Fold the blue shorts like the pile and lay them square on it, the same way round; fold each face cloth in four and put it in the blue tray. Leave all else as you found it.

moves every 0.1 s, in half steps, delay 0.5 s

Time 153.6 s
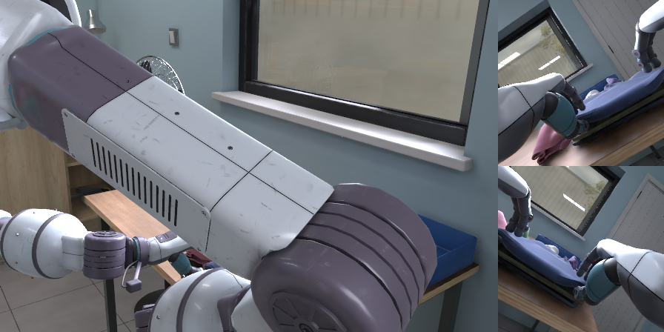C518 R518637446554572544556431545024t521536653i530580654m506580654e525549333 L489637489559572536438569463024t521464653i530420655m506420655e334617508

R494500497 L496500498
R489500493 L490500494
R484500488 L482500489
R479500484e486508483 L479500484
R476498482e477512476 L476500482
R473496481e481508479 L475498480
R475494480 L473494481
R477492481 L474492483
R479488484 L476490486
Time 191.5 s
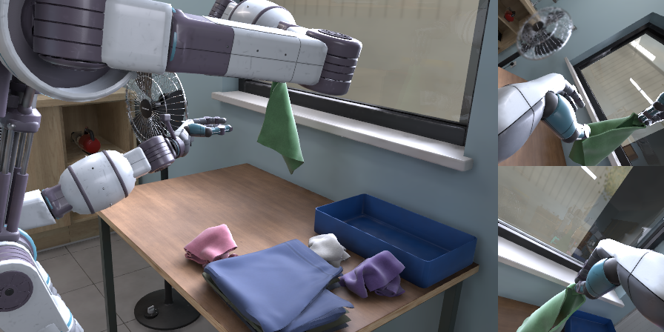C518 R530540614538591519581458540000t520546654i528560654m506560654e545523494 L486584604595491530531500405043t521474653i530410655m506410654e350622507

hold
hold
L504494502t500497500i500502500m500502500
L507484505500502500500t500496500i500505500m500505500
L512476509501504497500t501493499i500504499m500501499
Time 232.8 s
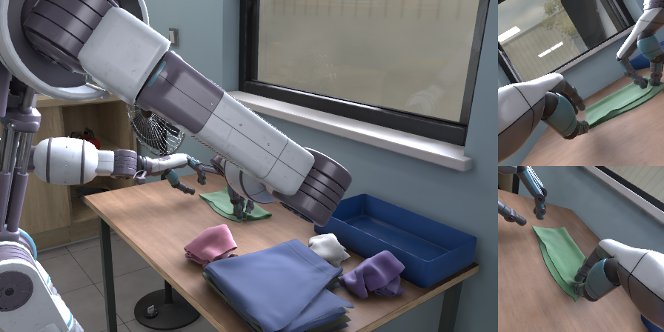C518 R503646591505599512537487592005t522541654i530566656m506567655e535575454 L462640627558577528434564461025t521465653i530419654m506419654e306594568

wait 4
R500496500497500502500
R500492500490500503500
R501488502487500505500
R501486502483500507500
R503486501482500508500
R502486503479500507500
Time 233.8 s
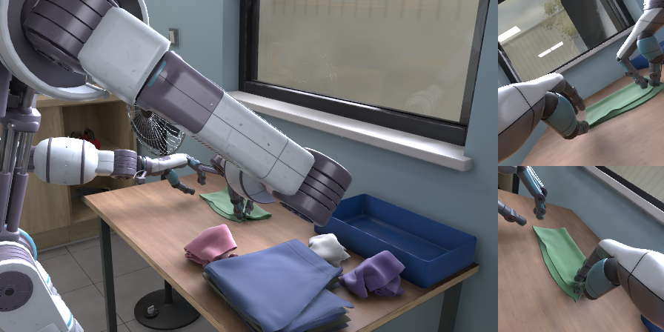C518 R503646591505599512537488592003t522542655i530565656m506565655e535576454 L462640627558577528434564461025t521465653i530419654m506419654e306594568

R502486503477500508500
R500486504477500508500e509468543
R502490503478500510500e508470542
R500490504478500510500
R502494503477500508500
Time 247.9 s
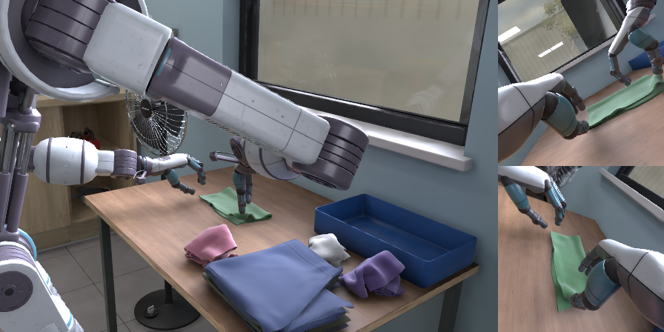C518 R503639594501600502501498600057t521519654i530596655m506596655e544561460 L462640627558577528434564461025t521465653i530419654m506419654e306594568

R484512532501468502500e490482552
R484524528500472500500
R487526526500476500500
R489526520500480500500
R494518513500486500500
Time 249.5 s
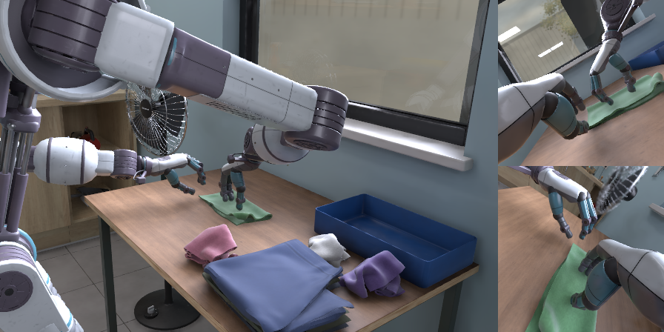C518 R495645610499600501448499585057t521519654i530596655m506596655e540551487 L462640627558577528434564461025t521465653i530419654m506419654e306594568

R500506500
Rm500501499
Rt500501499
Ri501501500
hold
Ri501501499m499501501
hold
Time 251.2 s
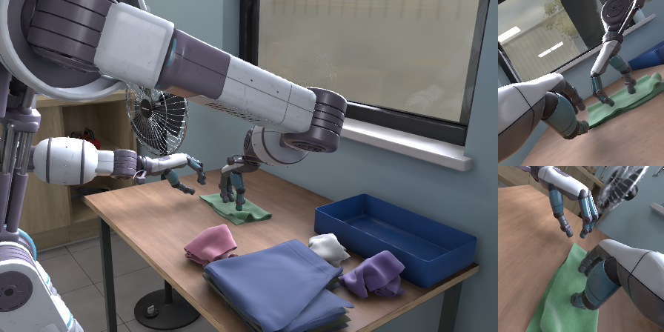C518 R495646610499600501448499585053t521521654i530594655m505594655e539552487 L462640627558577528434564461025t521465653i530419654m506419654e306594568

Rt500507500i500494500m500494500
R502506499t500507500i500494500m500494500
Rt500507500i500493500m500494500
Rt500508499i500493499m500494499
Rt500508499i500493499m500494499
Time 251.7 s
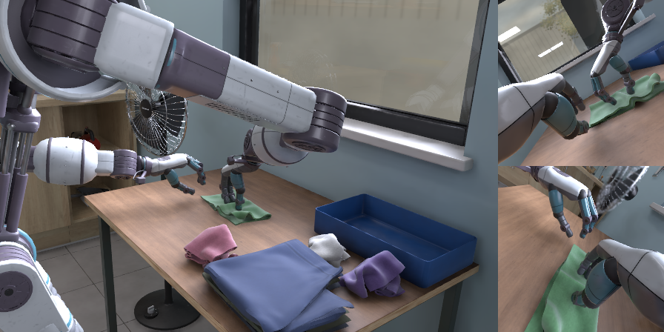C518 R495646610499600501448499585041t521525654i530586655m505585655e539552487 L462640627558577528434564461025t521465653i530419654m506419654e306594568

Rt500507499i500494500m500495500
R500506500t501506499m500496500
Rt501506500i500495500m500495500
Ri500493500m500495500
Rt500506500i500493499m500495500
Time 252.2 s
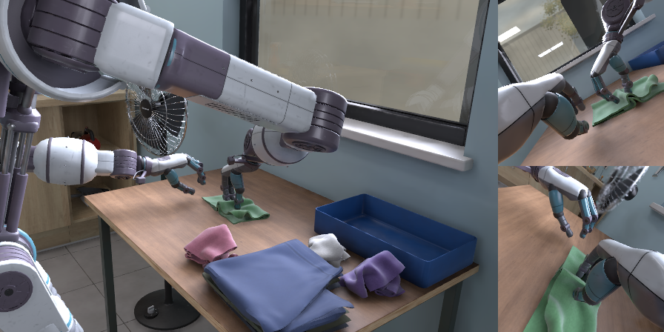C518 R495646610499600501448499585023t521533654i530576655m505576655e540552487 L462640627558577528434564461025t521465653i530419654m506419654e306594568

R499508498t500502499i500492499m500494500
Ri500497499m500494499
R501508497m501493499
R501506497t501515497i500492497m501497498
Rt503525493i499485494m501494496
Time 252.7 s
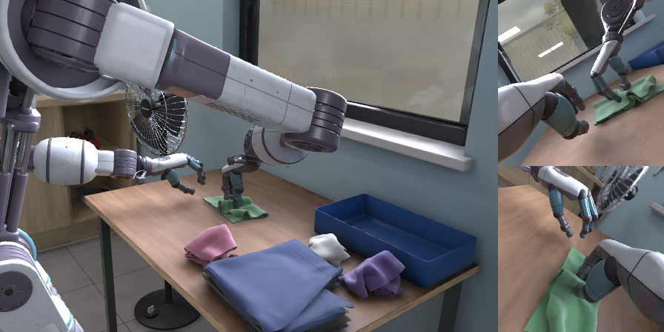C518 R495646611499600501448499585011t521539654i530570656m505569655e539552487 L462640627558577528434564461025t521465653i530419654m506419654e306594568

Rt504534488i499479491m501491494
hold
R502506499
hold
hold
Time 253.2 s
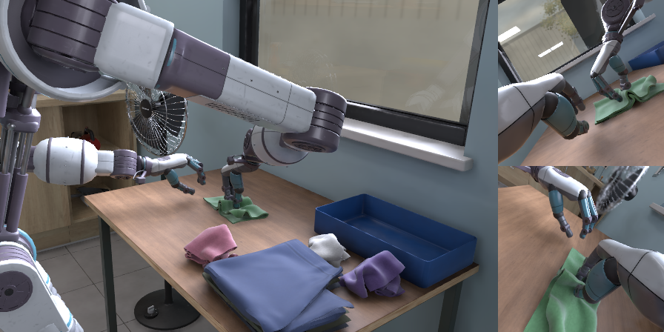C518 R495646611499600501448498585007t521538654i530566655m506564655e540552487 L462640627558577528434564461025t521465653i530419654m506419654e306594568

hold
R502508499
hold
R502506499
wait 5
R500494500
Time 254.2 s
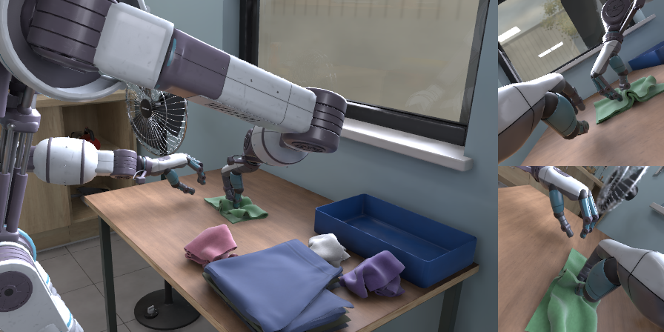C518 R495646610499600501448499585004t519541653i525565655m506565654e539552487 L462640627558577528434564461025t521465653i530419654m506419654e306594568

R502486499
R503474501501500502500
R501464502
R500454500
R500450500e512468498
R502450499501500502500e513470495
R502448499502498503500e513476490
R503452498504498502500e513482486
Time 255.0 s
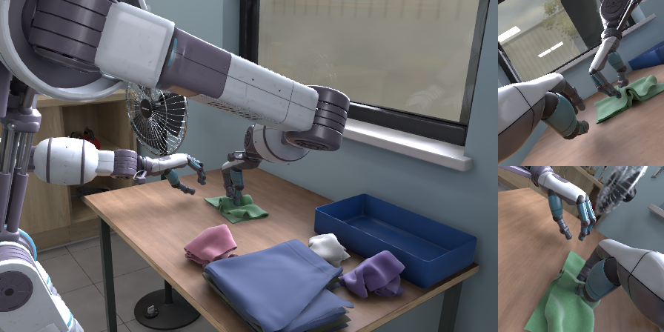C518 R495642610499600502448498585004t519541653i525565655m506565654e540551486 L463640627558577528434564461025t521465653i530419654m506419654e306594568

R507448501505498504500e514480485
R509450500505498504500
R510452497505498504500
R512450498504498502500
R514450497504498502500
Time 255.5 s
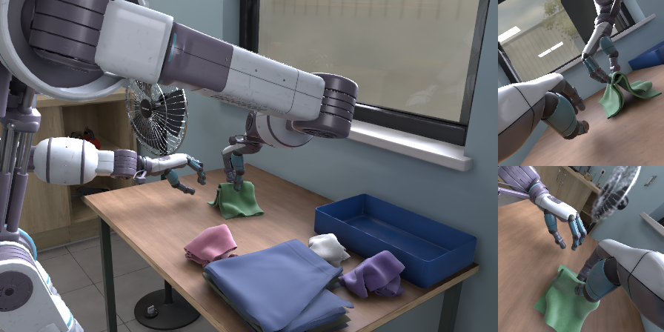C518 R495629610498600503447496585004t519541653i525565655m506565654e544544484 L462640627558577528434564461025t521465653i530419654m506419654e306594568

R511454496505498504500
R514454497e511482482
R517456497502498503500e508480486
R515460498504498502500e506486487
R512470498e506494487
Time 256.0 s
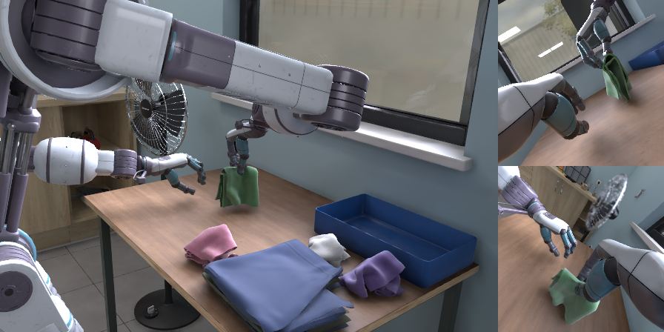C518 R498616610495600507446491584004t520541653i525565655m506565654e547539480 L462640627558577528434564461025t521465653i530419654m506419654e306594569

R508478498502500503500e504494491
R504486500e502496496
hold
hold
hold
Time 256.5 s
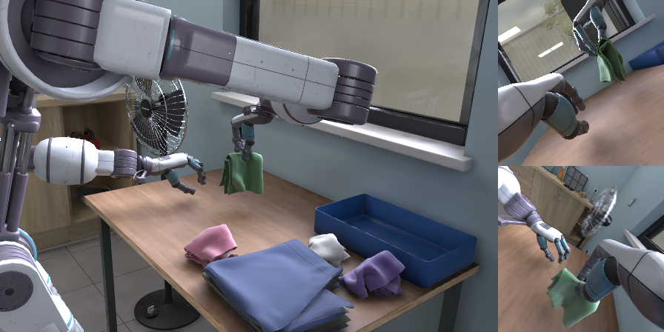C518 R501604609493599511445487582004t520541653i525565655m506565654e550535476 L462640627558577528434564461025t521465653i530419654m506419654e306594568

hold
hold
R499502498
hold
R500502500
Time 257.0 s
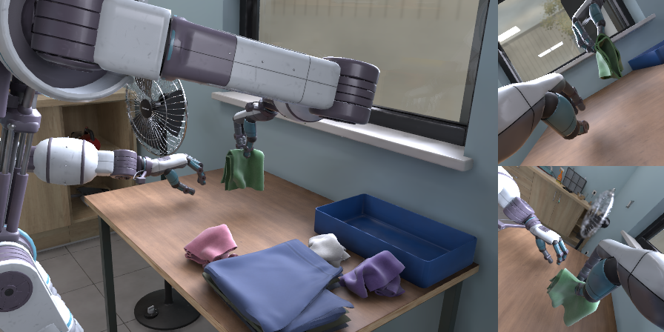C518 R502602609491599511445486582004t520541653i525565655m506565654e550534474 L462640627558577528434564461025t521465653i530419654m506419654e306594568

hold
hold
hold
hold
hold
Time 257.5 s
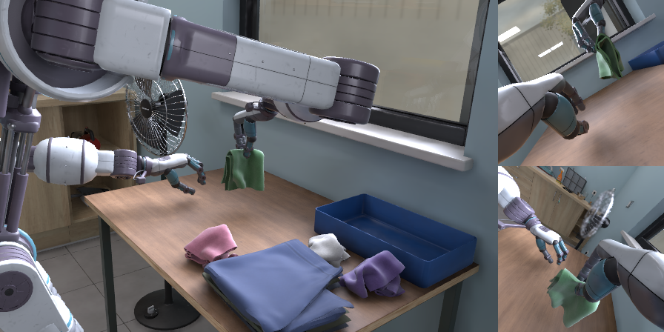C518 R502602609491599511445486582004t520541653i525565655m506565654e550534474 L462640627558577528434564461025t521465653i530419654m506419654e306594568

hold
hold
hold
hold
hold
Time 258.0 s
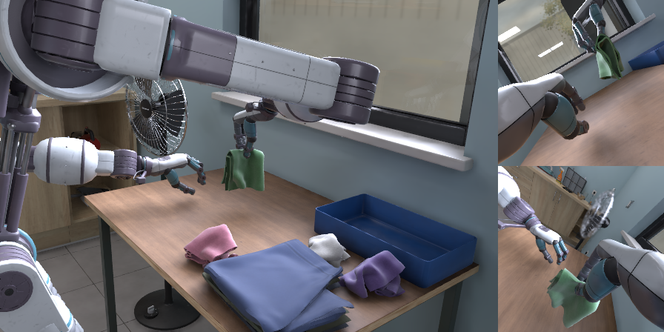C518 R502602609491599511445486582003t520541653i525565655m506565654e550534474 L462640627558577528434564461025t521465653i530419654m506419654e306594568

R510496494502500499500
R521490488501500497500
R534484483501500497500
R544480480502500496500
R552480475
R556478473502500496500e513486463
R560480473502502496500e511484462
R561482474502502496500e509488463
R564486475502500496500e508494466
R563494473502500495500
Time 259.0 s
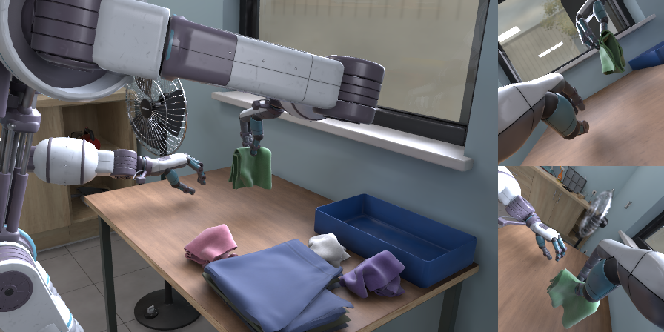C518 R509599606494599513445486582003t520541653i525565655m506565654e552533470 L462640627558577528434564461025t521465653i530419654m506419654e306594568

R562496476
R564496480502500496500
R565502481
R566502483501502497500e501500481
R567500485501502497500e501496486
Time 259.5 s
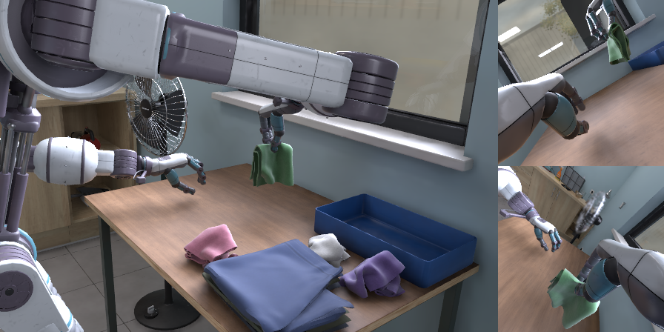C518 R525594599497599515445486582003t520541653i525565655m506565654e555531460 L462640627558577528434564461025t521465653i530419654m506419654e306594568

R567498485502500496500e500498488
R566502483502500496500
R566500483
R565500481501502497500
R565502477501502497500
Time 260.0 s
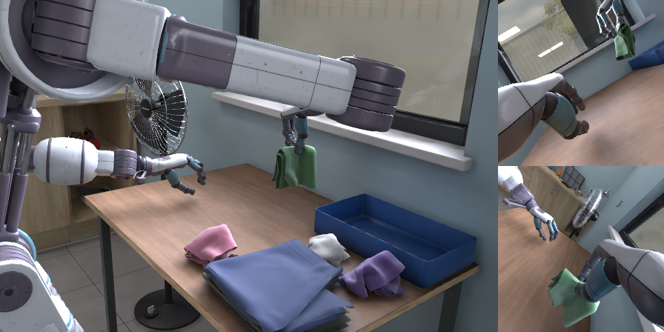C518 R542594593500599517445486582003t520541653i525565655m506565654e555532453 L462640627558577528434564461025t521465653i530419654m506419654e306594569

R563500473502500496500
R561502470e502498483
R559508466
R556514466499502498500
R553524463
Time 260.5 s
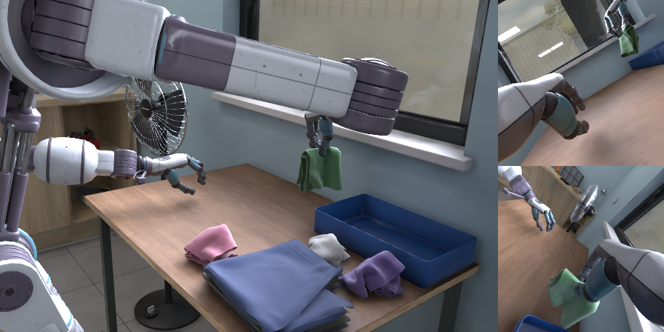C518 R559594589502598518444486582003t520541653i525565655m506565654e555533450 L462640627558577528434564461025t521465653i530419654m506419654e306594568

R550528462
R545534461e497514486
R540540461500500500500e497514486
R531548466e495520487
R523558468503500501500e493530488
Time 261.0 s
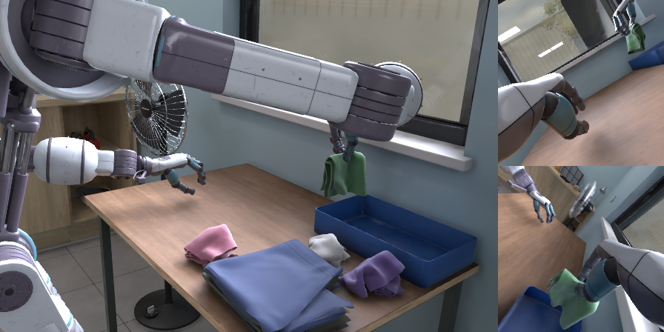C518 R576595581504598519444486582003t520541653i525565655m506565654e555534446 L462640627558577528434564461025t521465653i530419654m506419654e306594568

R521560472e490532490
R521556472504500502500e489530493
R523556468504500502500e490530494
R527554462503500505500e490530494
R531544457503500505500e492526493
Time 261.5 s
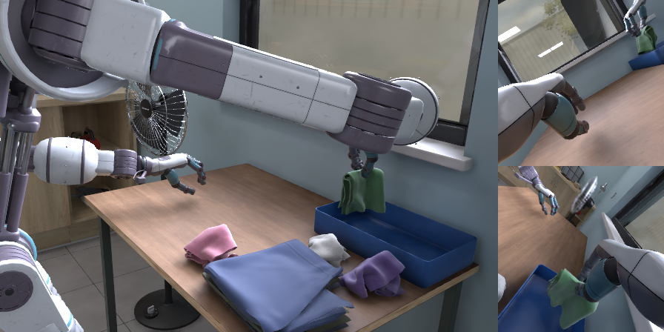C518 R587605571504598519445486582003t520541653i525565655m506565654e554539442 L462640627558577528434564461025t521465653i530419654m506419654e306594568

R533540453504500507500e491524496
R537536451504500507500e493522499
R537534451504500507500e493520504
R537534451507500508500e492522509
R537534451508498509500e491522517
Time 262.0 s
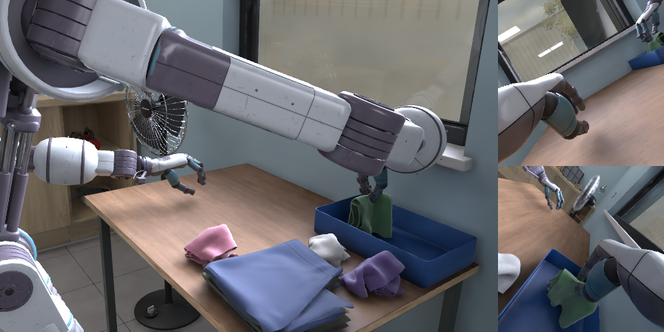C518 R593620563501597523445482581003t520541653i525565655m506565654e551547440 L462640627558577528434564461025t521465653i530419654m506419654e306594568

R535530452507498508500e493518525
R531528457505500509500e493514529
R527516466504500507500i503479491e496508530
R517516474503500505500e497508527
R508510486e499504514
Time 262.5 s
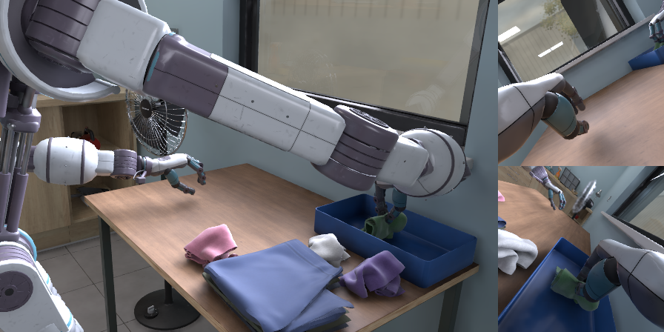C518 R602629551494596527446474580003t519541653i525565655m506565654e549553440 L462640627558577528434564461025t521465653i530419654m506419654e306594568

Ri494483492e501498506
hold
Ri492486494
hold
hold
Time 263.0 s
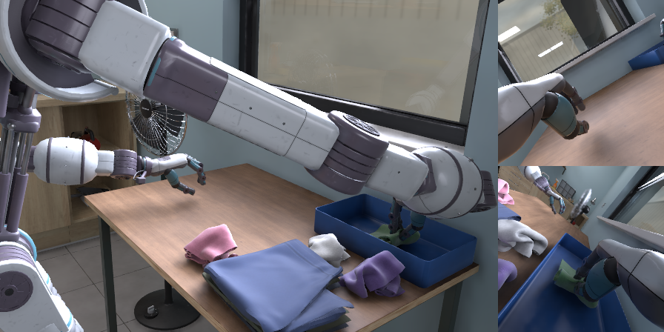C518 R609636540487594532447466578002t522542653i535562655m506565654e547557447 L462640627558577528433564461025t521465653i530419654m506419654e306594568

Rt504531489i494484493
Ri495483492m500490496
R503500498
R506502494501500502500i501480491m501489495
R507504492t508532488
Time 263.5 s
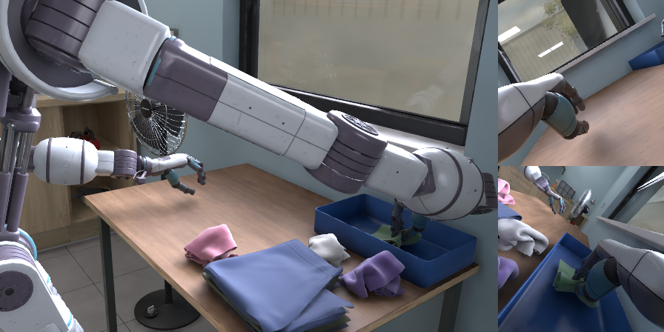C518 R610636540487594532447466578000t520542653i534561654m506565654e547556448 L462640627558577528434564461025t521465653i530419654m506419654e306594568

R506506490501500502500
R506506490501498502500
R506506490
R506504494501500502500
R507506492499500503500
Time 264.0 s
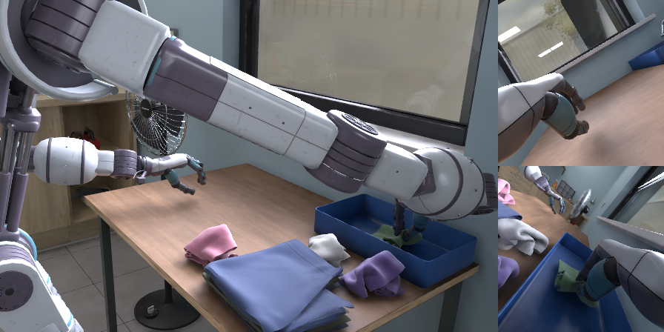C518 R610636539487594533447465578001t517542653i527563655m505565655e547556449 L462640627558577528434564461025t521465653i530419654m506419654e306594568

R507506492
R505506493501500502500
R506506490501500502500e497498527
R506506490e497498539
R507504492e491490569
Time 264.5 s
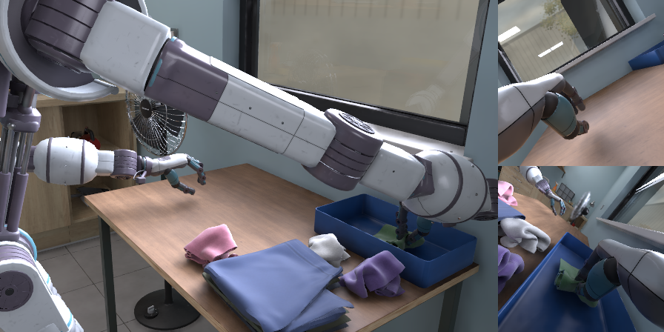C518 R612637537485593534448464577001t518543653i529563655m506565655e547557453 L462640627558577528434564461025t521465653i530419654m506419654e306594568

Re487486583
R498502501498500501500e491490558
R501502497498500501500e498498522
hold
hold
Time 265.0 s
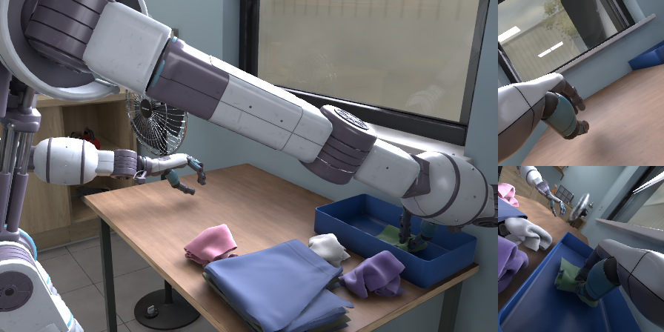C518 R613639535483592535448462577001t518543653i529563655m506565655e546557461 L462640627558577528434564461025t521465653i530419654m506419654e306594568

hold
hold
hold
R499498503
hold
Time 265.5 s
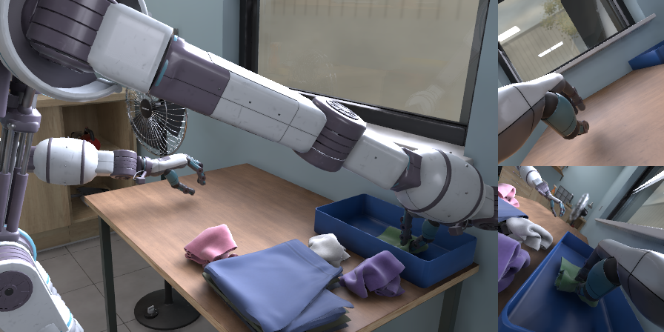C518 R614640534483592535449461577001t518543653i529563655m506565655e544555472 L462640627558577528434564461025t521465653i530419654m506419654e306594568

hold
hold
hold
Rt506530489i500481492
Rt505519494i501492496m500497497
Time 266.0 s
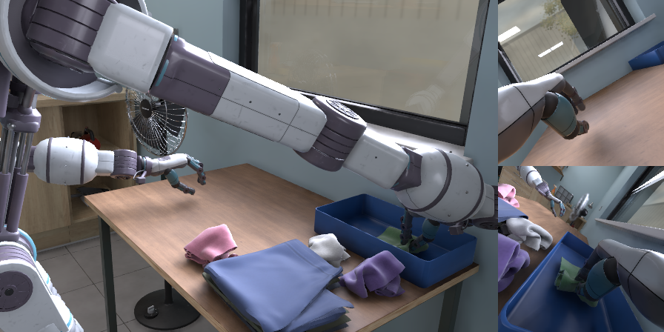C518 R614639534483592535449462577001t518543653i529563655m506565655e544555473 L462640627558577528434564461025t521465653i530419654m506419654e306594569

Rt503503498i501508499m499509499
Rt503493500i500517500m500512499
Rt502491501i499518501m500513500
Rt502491501i499513500m500509500
Rt500497500i500504499m500504500
Ri500499500m500499500
Rm500499500
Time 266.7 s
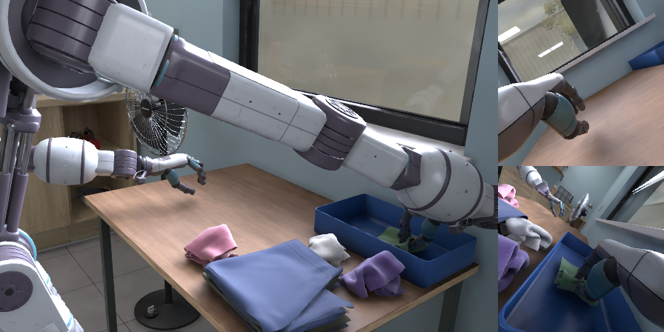C518 R614639534483592535449462577006t519544652i530568654m506572654e544554473 L462640627558577528434564461025t521465653i530419654m506419654e306594568

hold
hold
hold
hold
hold
hold
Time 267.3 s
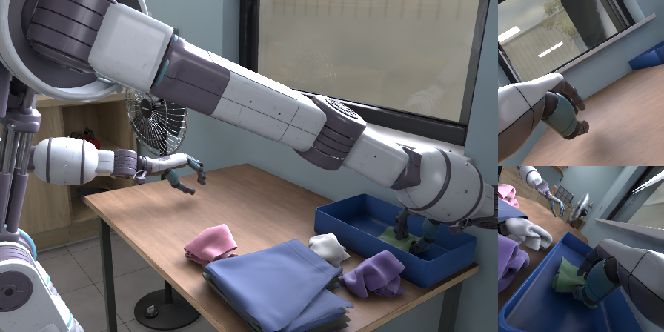C518 R614639534483592535449462577026t521535653i529581655m506581654e544554473 L462640627558577528434564461025t521465653i530419654m506419654e306594568

hold
R505498493499500498500e508502470
R511494487496500498500e512504445
R514486480495500498500e516498436
R514480480494500497500e519494432
R512472484493502495500e521490403
R506462490494504494500
R497458490494504494500
R496454493494504494500
R494456494494506494500
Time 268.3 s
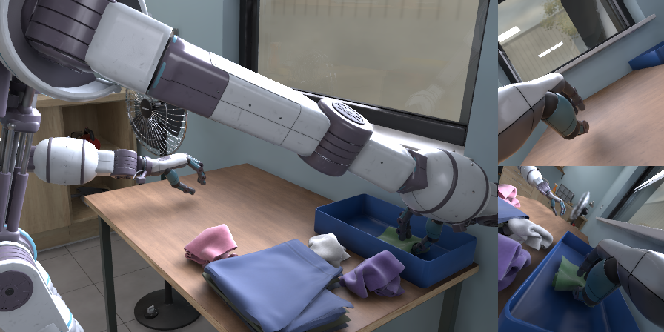C518 R615638532484593532448464577026t521535653i529581655m506581654e546555465 L462640627558577528434564461025t521465653i530419654m506419654e306594568

R490458494494508494500
R486458492494510497500
R485458490494510497500
R484464488496508498500
R484468488496506498500e500474452
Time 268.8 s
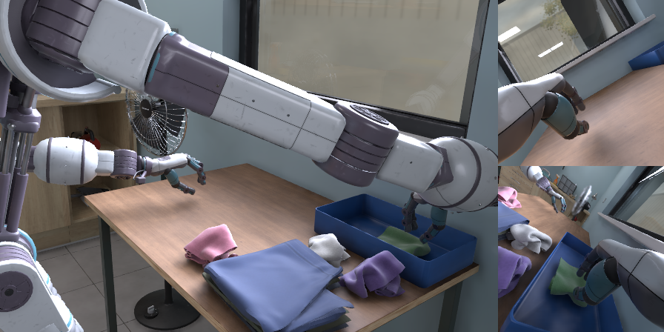C518 R617628529490596525448473581026t521535653i529581655m506581654e550550441 L462640627558577528434564462025t521465653i530419654m506419654e306594568

R486476492497506499500
R490480494497504499500
R493494495
R497496499
hold
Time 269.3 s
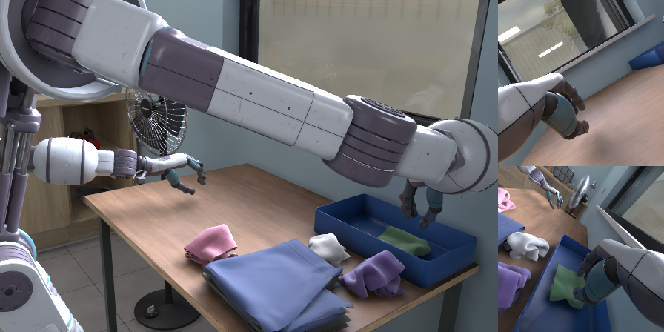C518 R613618526496598520454480587026t521535653i529581655m506581654e551545423 L462640627558577528434564461025t521465653i530419654m506419654e306594568

hold
R493500492t500499500i500501499m500501500
R487500485t500496500i500505499m500505500
R477500476499498498500t500493500i500508500m500508500
R470500471496496498500t500494500m500506500
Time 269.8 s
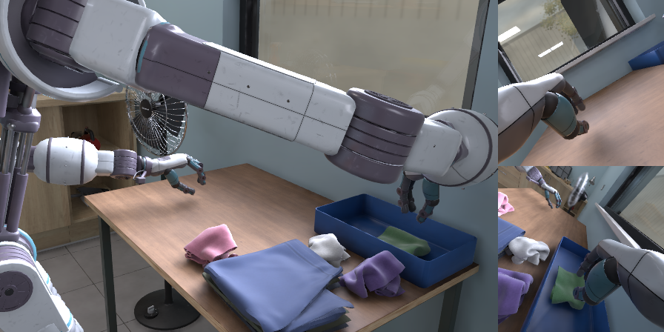C518 R611614525497598518456483588026t521535653i529581655m506581654e551541417 L462640627558577528434564461025t521465653i530419654m506419654e306594568

R465500467496496498500
R462502466497496499500e489484453
R460504463496496500500
R462502462495494498500
R460506463495494498500
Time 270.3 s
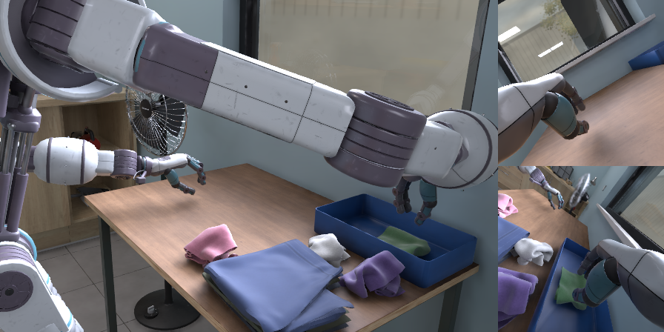C518 R607614521498599517455484588037t521530653i529587655m506587654e550541413 L462640627558577528434564461025t521465653i530419654m506419654e306594568

R461508464497494499500
R462516466497496499500
R465522467497496499500
R468532472497496499500
R473540476497498499500e493500483
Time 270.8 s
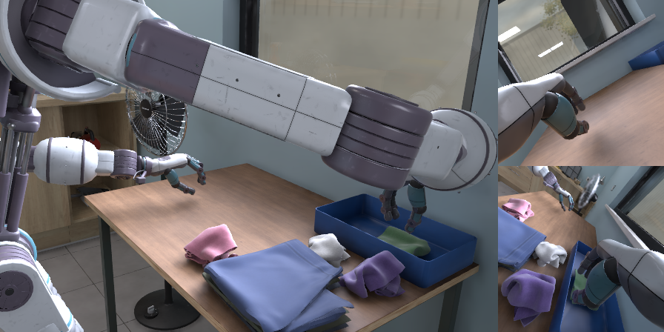C518 R598615511500599513451489587041t521528653i529589655m506589654e547537400 L462640627558577528434564461025t521465653i530419654m506419654e306594568

R481546483497498499500
R491548492
R494550497
R496546498
R499534498
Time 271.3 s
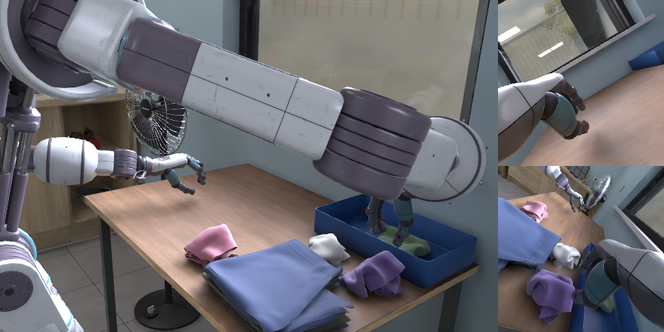C518 R588621503501599510448492585041t521528653i529589655m506589654e543537391 L462640627558577528434564461025t521465653i530419654m506419654e306594568

R499526498
R500514500
hold
hold
hold
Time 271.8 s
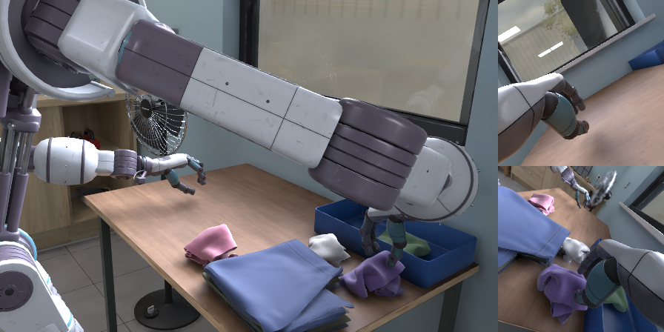C518 R586633501501600509448492585041t521528653i529589655m506589654e542541391 L462640627558577528434564461025t521465653i530419654m506419654e306594568

R498502501t500504500i500496500m500497500
Rt500506500i500495500m500495500
R498504501i500494500
R500506500498498501500t500505500i500494500m500495500
R500506500t500504500i500494500m500495500
R499506503t500504500i500494500m500495500
R498506501t500504500i500494500m500495500
